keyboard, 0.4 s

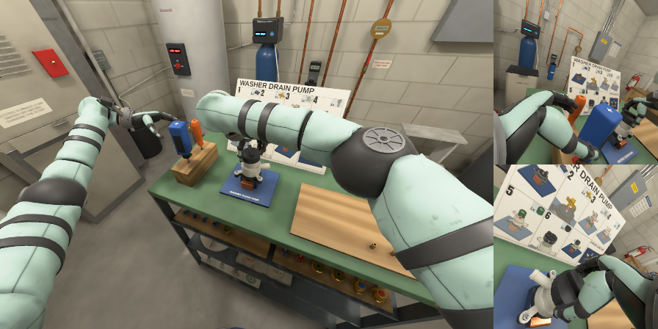R 5 338 407, 0 100 0, 83 1 55, 55, tips 15 4 104, 21 72 106, 6 72 105. L -260 287 482, 79 43 -44, -46 -6 -89, 70, tips 13 2 105, 20 -80 105, 5 -81 105. Base. Head 10 32. Camera 478, -2 68 73, 100 3 0

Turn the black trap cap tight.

R> z6 thumb -1 -3 0 index 0 2 0 middle 0 3 0
